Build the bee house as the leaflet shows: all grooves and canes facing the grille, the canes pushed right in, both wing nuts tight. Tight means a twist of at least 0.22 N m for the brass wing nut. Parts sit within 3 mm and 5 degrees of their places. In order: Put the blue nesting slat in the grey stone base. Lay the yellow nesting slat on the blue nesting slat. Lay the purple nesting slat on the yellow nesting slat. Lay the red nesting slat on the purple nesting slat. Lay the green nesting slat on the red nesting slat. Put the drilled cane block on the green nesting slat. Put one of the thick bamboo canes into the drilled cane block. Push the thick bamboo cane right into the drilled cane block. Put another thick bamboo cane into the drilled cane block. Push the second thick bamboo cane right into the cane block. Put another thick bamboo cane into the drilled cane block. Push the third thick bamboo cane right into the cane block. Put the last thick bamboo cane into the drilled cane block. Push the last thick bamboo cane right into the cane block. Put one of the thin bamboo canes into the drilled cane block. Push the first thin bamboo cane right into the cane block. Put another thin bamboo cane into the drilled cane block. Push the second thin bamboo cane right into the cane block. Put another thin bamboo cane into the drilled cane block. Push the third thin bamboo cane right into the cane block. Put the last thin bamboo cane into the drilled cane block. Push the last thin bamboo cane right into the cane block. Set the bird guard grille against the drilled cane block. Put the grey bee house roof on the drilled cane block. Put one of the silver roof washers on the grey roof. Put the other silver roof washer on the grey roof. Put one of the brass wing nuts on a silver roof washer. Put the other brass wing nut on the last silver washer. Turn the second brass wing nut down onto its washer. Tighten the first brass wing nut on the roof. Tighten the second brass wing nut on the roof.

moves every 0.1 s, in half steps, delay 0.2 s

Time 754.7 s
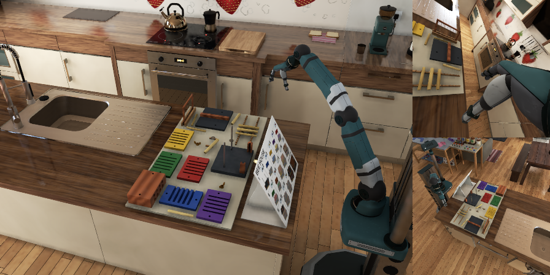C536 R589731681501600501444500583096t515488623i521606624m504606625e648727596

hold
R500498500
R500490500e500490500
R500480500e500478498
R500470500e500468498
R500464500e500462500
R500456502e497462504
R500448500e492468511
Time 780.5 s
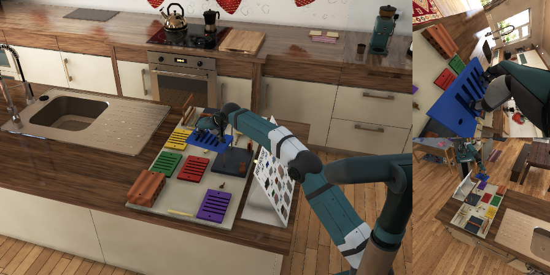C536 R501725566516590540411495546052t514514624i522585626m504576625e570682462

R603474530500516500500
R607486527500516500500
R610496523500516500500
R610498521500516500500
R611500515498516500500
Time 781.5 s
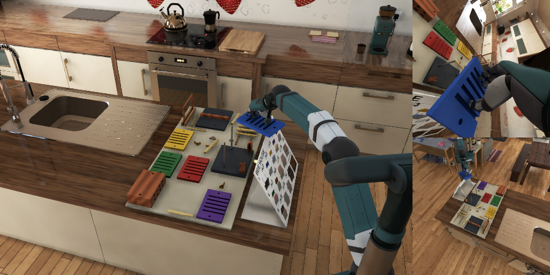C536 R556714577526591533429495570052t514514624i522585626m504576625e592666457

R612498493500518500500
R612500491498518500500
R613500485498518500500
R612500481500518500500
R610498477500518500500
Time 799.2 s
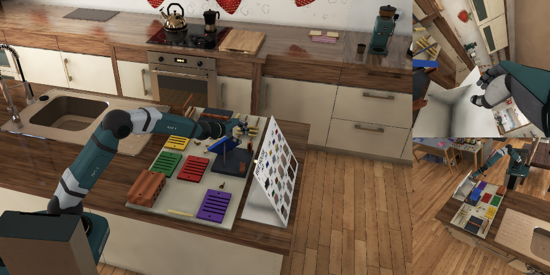C536 R533738577558581512551453572028t515525624i521568625m504569625e425669503

B500500544
R498500502 B500500553
R498500502 B500500561
R498500502500500500500 B500500568
B500500573
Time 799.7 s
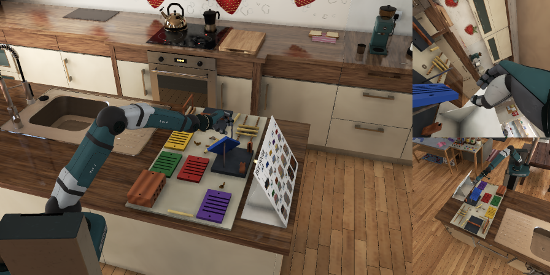C536 R519738594556581518543453577028t515525624i521568625m504569625e418669509

B500500577
B501500579
R498498500 B501500580
B500500579
B500500575
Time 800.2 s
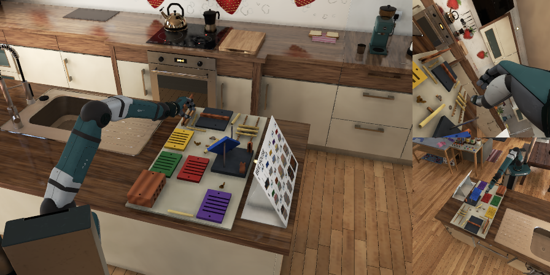C536 R477738627549581532521453586028t515525624i521568625m504569625e402669519

B501500570
B501500565
R500502502 B500500558
B500500549
R502498498 B500500538
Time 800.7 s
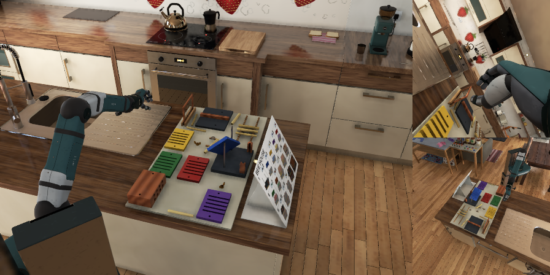C536 R420738650537581546494453588028t515525624i521568625m504569625e384669524

R502500500 B500500527
B500500516
R502500500 B500500507
R502500500 B494500507
B485499516
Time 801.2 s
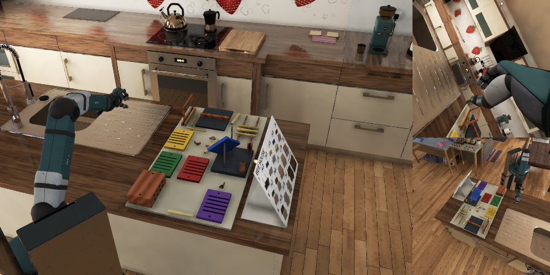C536 R396738654531581550483453587028t515525624i521568625m504569625e375669524

B475499526
R501496494 B466499533
R498498498 B457498541
B450498552
B444497559
